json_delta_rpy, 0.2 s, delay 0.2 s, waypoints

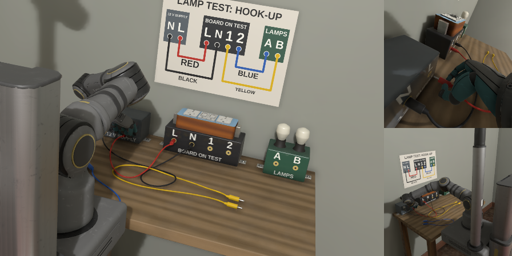R 619 93 35, 43 3 -90, -1 -100 -3, 2, tips 16 27 91, 15 47 91, 6 38 53. Base. Camera -638 -376 596, 92 19 -35, 25 -96 13

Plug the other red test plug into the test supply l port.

{"arm": {"position": {"x": 10.7, "y": 0.0, "z": -0.3}, "rotation": {"roll": 0.2, "pitch": 0.4, "yaw": -0.2}, "grip": 0.00, "thumb": {"thumb_x": 1.0, "thumb_y": 6.1, "thumb_z": -2.4}, "index": {"index_x": 0.9, "index_y": -4.8, "index_z": -2.4}, "middle": {"middle_x": 0.0, "middle_y": -0.2, "middle_z": 0.9}}, "base": {"forward": -0.1, "left": 0.0, "turn_left": 0.0}}
